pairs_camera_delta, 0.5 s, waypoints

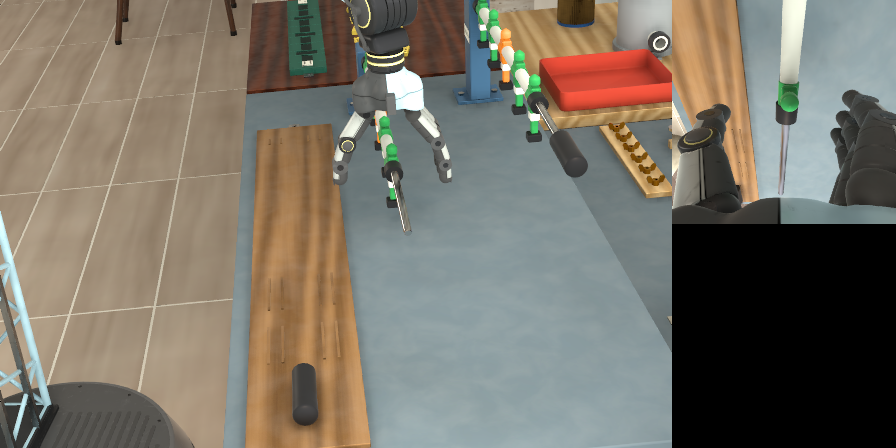R 93 -94 1732, 8 88 48, 100 -9 1, 149, tips 0 -87 177, 30 85 178, 0 85 179, -30 85 178. Camera 873, -8 -88 -48

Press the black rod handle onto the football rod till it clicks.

position x=-30 y=+22 z=-90 grip=-33 thumb thumb_x=+0 thumb_y=+15 thumb_z=+0 index index_x=+0 index_y=-21 index_z=+0 middle middle_x=+0 middle_y=-21 middle_z=+0 ring ring_x=+0 ring_y=-21 ring_z=+0
